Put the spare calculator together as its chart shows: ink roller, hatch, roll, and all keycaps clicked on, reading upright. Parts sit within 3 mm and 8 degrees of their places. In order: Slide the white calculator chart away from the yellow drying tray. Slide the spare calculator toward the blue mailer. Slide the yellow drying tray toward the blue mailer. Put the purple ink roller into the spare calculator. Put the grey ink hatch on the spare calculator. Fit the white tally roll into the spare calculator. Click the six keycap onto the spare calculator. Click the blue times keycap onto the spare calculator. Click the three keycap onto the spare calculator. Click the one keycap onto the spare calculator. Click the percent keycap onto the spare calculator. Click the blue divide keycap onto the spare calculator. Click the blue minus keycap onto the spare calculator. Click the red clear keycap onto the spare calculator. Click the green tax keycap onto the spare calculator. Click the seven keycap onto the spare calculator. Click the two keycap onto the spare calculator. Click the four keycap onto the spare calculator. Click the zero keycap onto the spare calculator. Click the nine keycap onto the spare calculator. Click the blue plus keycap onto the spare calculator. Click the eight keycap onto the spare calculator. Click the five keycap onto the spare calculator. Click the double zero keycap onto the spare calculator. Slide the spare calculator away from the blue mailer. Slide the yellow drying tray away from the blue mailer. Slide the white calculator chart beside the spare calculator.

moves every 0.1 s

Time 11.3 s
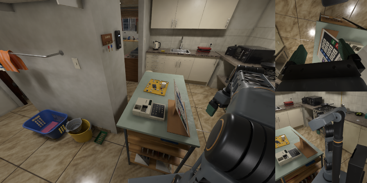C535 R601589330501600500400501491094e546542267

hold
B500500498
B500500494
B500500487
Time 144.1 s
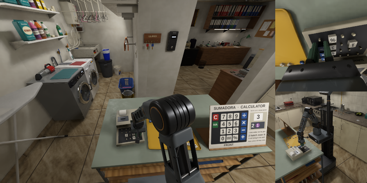C535 R502665349500600502401500485018e524552297

R500499500
R500498500
hold
hold
R500498500500500500510
R500498500500500500505
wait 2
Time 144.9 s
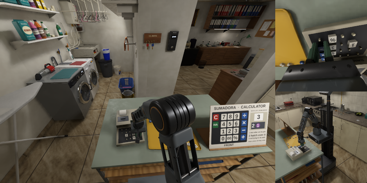C535 R502665348500600501401500485018e525552296

hold
hold
R500499500
R500495500
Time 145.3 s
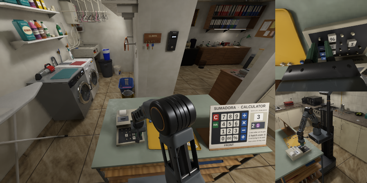C535 R502664348500600501401500485023e525552296

R509491499500502500500
R525489499500504500500
R544491498500506500500
R560496498500509500500
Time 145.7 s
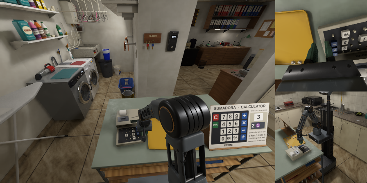C535 R515660348500600501400500492023e530549292

R569500497499511500500
R571502497499511500500
R571504497500511500500
R572505497500511499500
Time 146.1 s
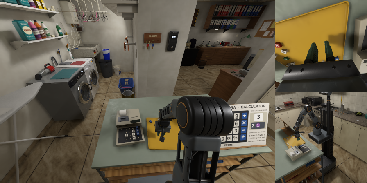C535 R542661347499600500400499507023e541548291

R572507497500511499500
R572509497500511499500
R567510497500510499500
R560511498500509499500
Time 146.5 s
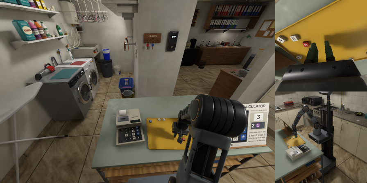C535 R575664345499600500403499524023e553550294

R546512499500507499500
R529511499499505499500
R514508500
R505504500
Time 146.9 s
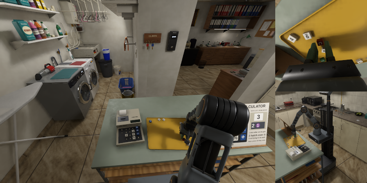C535 R586668345499600500404500530023e560554297

hold
hold
hold
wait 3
R499502498501499500500
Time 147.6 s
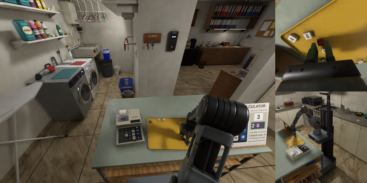C535 R586669345500600500404500529023e560554297

R498504495501498500500
R499504496
R500504499
R500506500
